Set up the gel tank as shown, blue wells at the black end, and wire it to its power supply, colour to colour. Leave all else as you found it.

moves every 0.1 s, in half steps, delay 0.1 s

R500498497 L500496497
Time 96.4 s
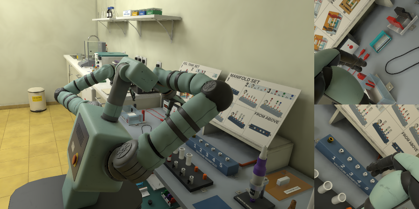C518 R525586474500600500590500544081t513490603i518589604m503590605e543540400 L457600568500600500410500456081t513510603i518411604m503410605e373591544

R497490497e493488498 L497488497e497486497
R493472495502500499500e481464490 L493472495502500499500e489460491
R492452494e474444485 L493454495e485440492
R494446492e473438486 L495446494e490432498
R499450496e477444488 L499450496e494436502
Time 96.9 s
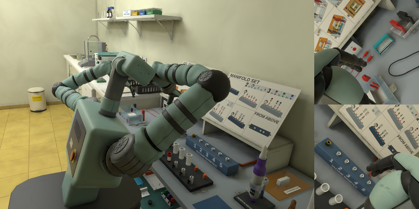C518 R524578474501600500590499544081t513490603i518589604m503590605e537529397 L456591567501600500410501456081t513510603i518411604m503410605e370579542

R504462499e484452493 L504460499e497446505
R507478502e490460498 L506476500e497454505
R507494502e496480501 L506492500
R502500499500500500500e500496503 L502498499500500500500
R500500497e501504502
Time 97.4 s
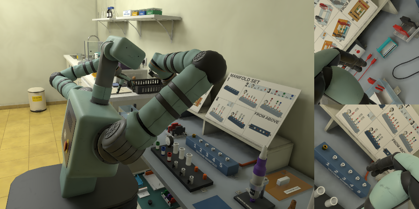C518 R525573474500600500590500544081t513490603i518589604m503590605e535521396 L457587568500600500410500456081t513510603i518411604m503410605e369570543

hold
hold
R497494497500500500500
B500505501
B500512504
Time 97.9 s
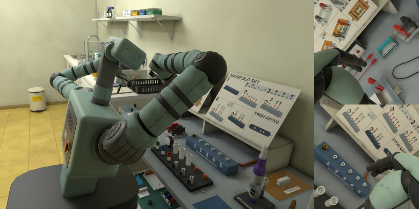C518 R525573474500600500590500544081t513490603i518589604m503590605e535521396 L457586568500600500410500456081t513510603i518411604m503410605e369570543

B500519506
B499527508
B499535511
B499541513
B499547515
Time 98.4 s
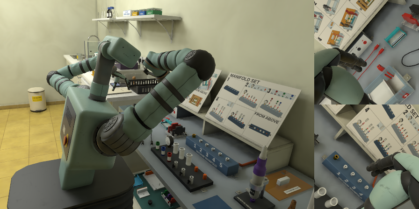C518 R515573493500600500588500547081t513490603i518589604m503590605e528521415 L444586583500600500412500453081t513510603i518411604m503410605e357570555

B498553516
B498558518
B498561519
B498565520
B498568521
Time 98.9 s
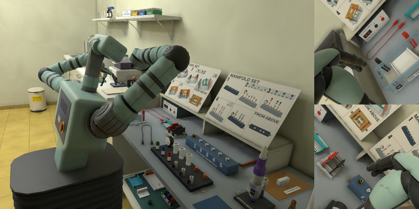C518 R497573523500600500585500553081t513490603i518589604m503590605e516521442 L421587609500600500415500447081t513510603i518411604m503410605e338570573

B498569522
B498570522
B498570521
B498568521
B498566521
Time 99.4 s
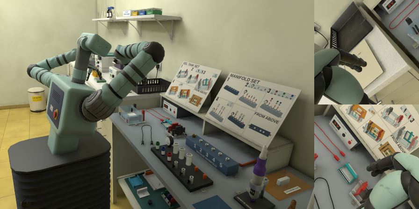C518 R470573562500600500580500560081t513490603i518589604m503590605e496521482 L387587641500600500420500440081t513510603i518411604m503410605e308570598

B498564520
B498560519
B499556517
B499550515
B499545514
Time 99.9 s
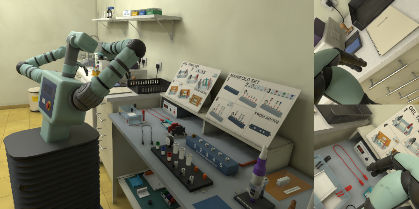C518 R444573594500600500576500565081t513490603i518589604m503590605e476521517 L355587667500600500424500435081t513510603i518411604m503410605e279570619

B499538512
B499531510
B499524508
B500516505
B500508502
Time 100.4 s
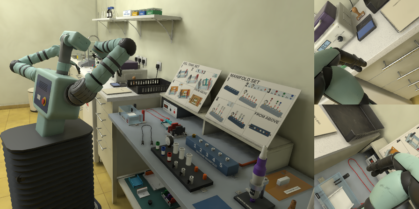C518 R429573610500600500573500568081t513490603i518589604m503590605e462521537 L337587680500600500427500432081t513510603i518411604m503410605e261570630

hold
hold
hold
hold
hold
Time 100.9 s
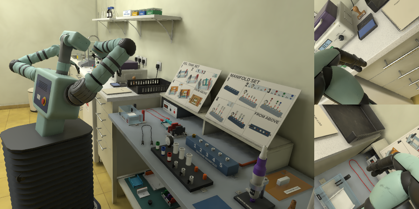C518 R429573610500600500573500568081t513490603i518589604m503590605e461521538 L337586679500600500427500432081t513510603i518411604m503410605e260570630

R499498498
hold
hold
hold
hold
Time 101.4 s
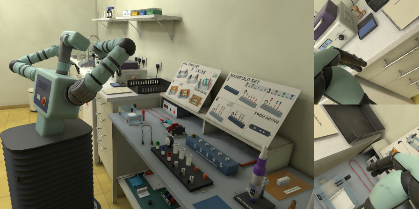C518 R429573610500600500573500568081t513490603i518589604m503590605e461521538 L337586680500600500427500432081t513510603i518411604m503410605e260570630

R513504491500506500500t500505501i500495501m500494500
R530512483500514500500t500511501i500489501m500489500
R545518472498522501500t500511501i500488501m500488500
R558524466498528501500t500512500i500488500m500488500
R567528461498532501500t500511500i500489500m500488500
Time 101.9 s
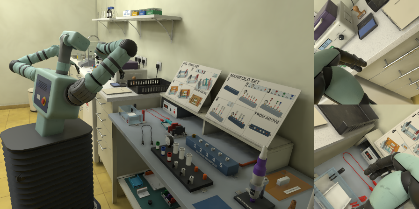C518 R438577605499600499583501556062t513502605i518576606m503577605e465523533 L337587680500600500427500432081t513510603i518411604m503410605e260570630

R571532460498534501500t500512500i500489500m500488500
R573534459498534501500t500513500i500489500m500488500
R576532459500536500500t500511500i500489500m500488500
R574532458500536500500t500509500i500494500m500495500
R574534458498536501500t500503500i500495500m500495500
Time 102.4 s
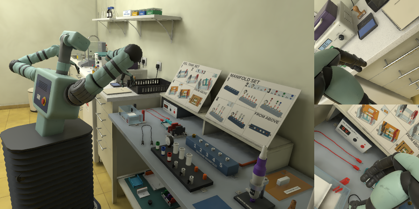C518 R459587595497600500597503526029t513518605i518560606m503560605e472528524 L337587680500600500427500432081t513510603i518411604m503410605e260570630

R576534459498536501500i500498500m500499500
R576532459500536500500t501508498i500492498m500495499
R574532458500536500500t500502500i500499500m500499500
R574534458498534501500i500501500
R574534461500534500500
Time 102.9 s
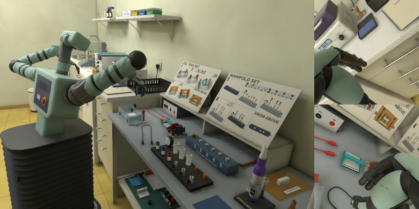C518 R479597584495600500600505492022t513522604i518556605m503557605e477535515 L337587680500600500427500432081t513510603i518411604m503410605e260570630

R574532461501536502500
R576532459501536502500
R574534458500536500500
R573534459500536500500
R574532461500534500500
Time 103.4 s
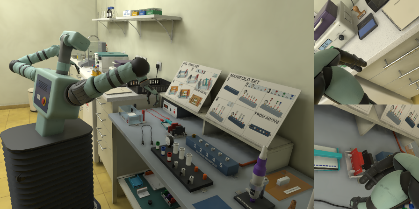C518 R498606574493600502592507462024t513521605i518558605m503557605e480540510 L337586680500600500427500432081t513510603i518411604m503410605e260570630

R576532459500534500500
R573534459503536500500
R573534459503536500500
R574532461502534499500
R574532461502534499500
